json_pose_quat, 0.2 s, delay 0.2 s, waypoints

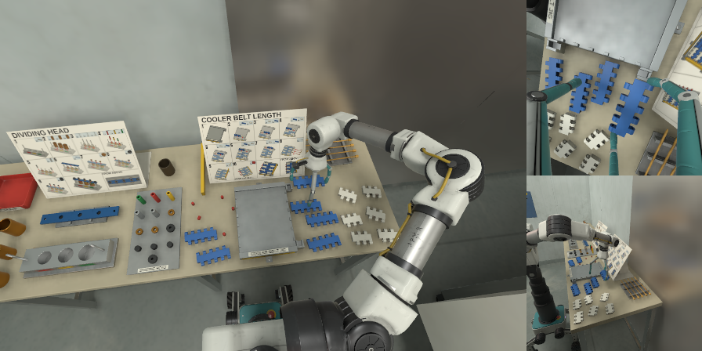R 508 -238 87, -17 3 -99, 97 -19 -17, 142, tips 0 -77 199, 68 39 200, -68 38 200. Base. Head -6 60. Camera 69 -15 996, 49 -5 -87, -10 -99 0
{"arm": {"position": [0.508, -0.238, 0.087], "rotation": [0.065, -0.770, -0.632, 0.055], "gripper": 0.142, "thumb": [0.000, -0.077, 0.199], "index": [0.068, 0.039, 0.200], "middle": [-0.068, 0.038, 0.200]}, "base": [0.000, 0.000, 0.000], "head": [-0.100, 1.050]}

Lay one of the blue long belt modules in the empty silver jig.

{"arm": {"position": [0.423, -0.192, 0.113], "rotation": [0.065, -0.770, -0.632, 0.057], "gripper": 0.128, "index": [0.059, 0.037, 0.200], "middle": [-0.058, 0.037, 0.201]}, "base": [0.001, 0.001, 0.000], "head": [-0.097, 1.050]}
